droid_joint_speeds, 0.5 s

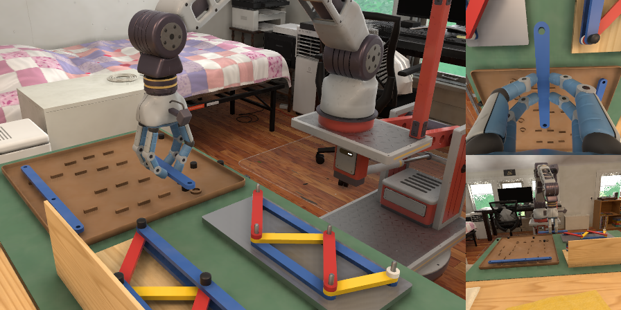R joints -7 42 77 0 61 7, 973 85 110, 0 0 -100, 100 0 0, 15, tips 18 -15 147, 18 16 147, -18 16 146, -18 -15 146. Torso joints 291. Base. Camera 1381 802 508, -57 -71 -42, -78 62 1

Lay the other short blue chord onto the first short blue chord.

[-0.35, 0.01, -0.03, 0.00, 0.02, 0.35, 1.00, 0.000, 0.000, 0.000, 0.000, 0.000, 0.000, 0.000, 0.000, 0.000, 0.000, 0.000, 0.000, 0.000, 0.000, 0.000, 0.000]
